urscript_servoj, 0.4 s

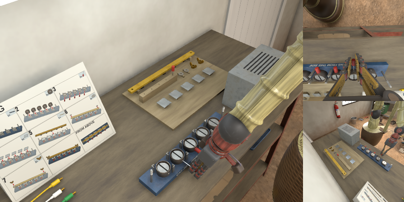R joints -67 6 34 108 -35 26 88, 289 439 895, 30 6 -95, -19 98 0, 12. Torso joints 190. Base. Camera -99 910 1740, 60 -44 -67, -59 -81 0
servoj([-1.1773, 0.1024, 0.5920, 1.8861, -0.6145, 0.4565, 1.5328])
rq_move(232)
set_torso([0.190])
set_base([0.000, 0.000, 0.0000])

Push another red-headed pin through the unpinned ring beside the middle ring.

servoj([-1.1568, 0.1157, 0.5865, 1.8739, -0.6111, 0.4533, 1.5094])
rq_move(241)
set_base([0.000, 0.000, 0.0002])
